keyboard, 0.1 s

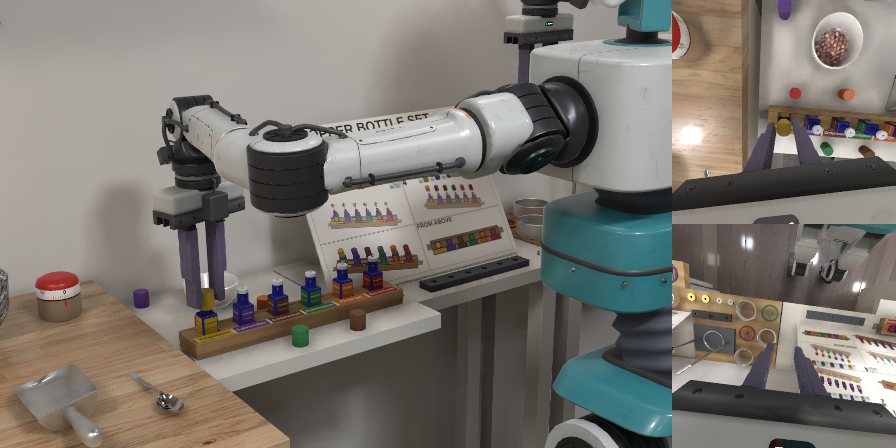R 363 292 1693, 0 100 0, -84 0 -55, 38. L -197 482 1250, 0 100 0, 68 0 74, 31. Base. Camera 554, -1 29 96, 100 2 0

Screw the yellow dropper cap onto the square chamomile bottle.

L> f1 q4 z7
